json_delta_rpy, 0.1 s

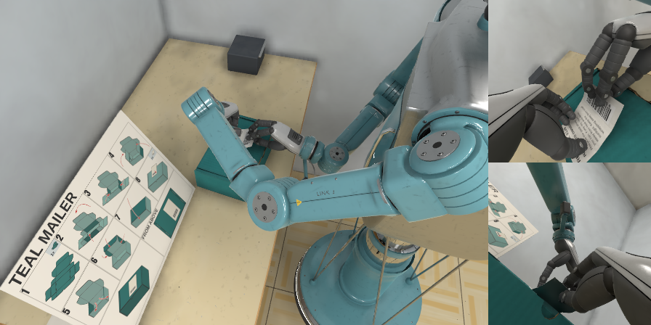R 449 13 885, 91 5 -42, 42 2 91, 0, tips 13 39 124, 20 50 125, 1 52 125. L 519 16 870, 0 -2 -100, -8 100 -2, 35, tips 16 -21 124, 21 -72 125, 4 -72 125. Base. Camera 196 632 1630, 25 -56 -79, -91 -41 0

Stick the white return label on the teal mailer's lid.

{"right": {"position": {"x": 0.1, "y": 0.0, "z": 1.7}, "thumb": {"thumb_x": -0.2, "thumb_y": -1.6, "thumb_z": 0.4}, "index": {"index_x": 0.0, "index_y": 1.1, "index_z": 0.1}, "middle": {"middle_x": -0.4, "middle_y": 1.0, "middle_z": 0.1}}, "left": {"grip": 0.38, "thumb": {"thumb_x": -1.2, "thumb_y": -0.3, "thumb_z": 0.0}}}
